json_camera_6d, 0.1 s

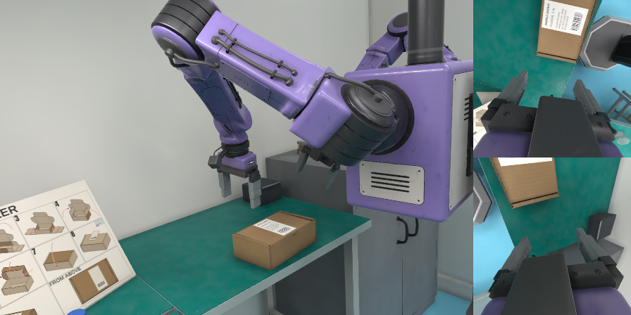R 238 61 1148, -23 84 50, -68 -51 53, 94. L 10 103 954, 9 93 36, 71 19 -68, 94. Base. Camera 504, -9 -97 -21
{"right": {"position": [0.238, 0.061, 1.148], "rotation": [-0.698, 0.215, -0.683, -0.678, -0.506, 0.534], "gripper": 0.094}, "left": {"position": [0.010, 0.103, 0.954], "rotation": [0.696, -0.315, 0.645, 0.713, 0.189, -0.676], "gripper": 0.094}, "base": [0.000, 0.000, 0.000]}

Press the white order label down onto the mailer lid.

{"done": true}
